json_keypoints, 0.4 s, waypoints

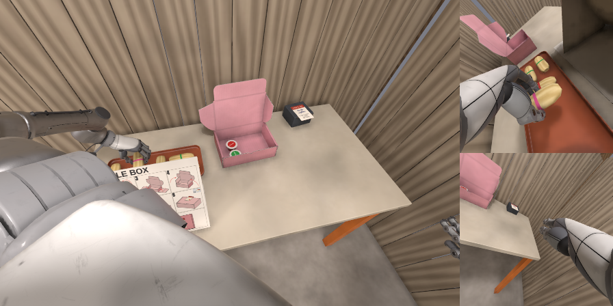R 497 -298 1041, 30 17 -94, 82 47 34, 36, tips 30 105 101, 29 152 109, 5 162 115, -19 157 105. L 260 688 861, -1 1 -100, -81 59 1, 39, tips 14 -23 134, 25 -78 135, 7 -78 135, -11 -78 131. Base. Head 39 52. Camera 110 50 1582, 48 39 -79, 63 -78 0
{"right": {"points": [460.9, -318.8, 1153.6, 473.8, -311.3, 1031.3, 519.3, -285.3, 1050.4], "thumb": [30.5, 104.9, 100.8], "index": [28.7, 151.6, 108.9], "middle": [4.6, 162.0, 114.9], "ring": [-19.1, 156.7, 105.0]}, "left": {"points": [261.1, 687.5, 981.2, 236.5, 705.5, 861.4, 284.4, 670.9, 861.0], "thumb": [14.0, -22.9, 134.0], "index": [24.6, -78.0, 135.2], "middle": [6.6, -78.4, 134.8], "ring": [-11.2, -78.0, 131.3]}, "base": [0.0, 0.0, 0.000], "head": [0.684, 0.904]}

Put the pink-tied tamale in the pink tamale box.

{"right": {"points": [461.6, -318.8, 1153.6, 474.4, -311.3, 1031.2, 520.1, -285.2, 1050.5], "thumb": [30.2, 104.6, 100.3], "index": [29.1, 154.7, 104.8], "middle": [4.6, 165.5, 110.3], "ring": [-18.7, 156.4, 105.8]}, "left": {"points": [386.2, 603.8, 1020.3, 367.7, 616.4, 900.3, 403.5, 590.5, 900.2], "thumb": [15.1, -37.7, 131.0], "index": [23.9, -69.8, 133.5], "middle": [6.5, -74.5, 133.9], "ring": [-11.1, -75.8, 131.1]}}
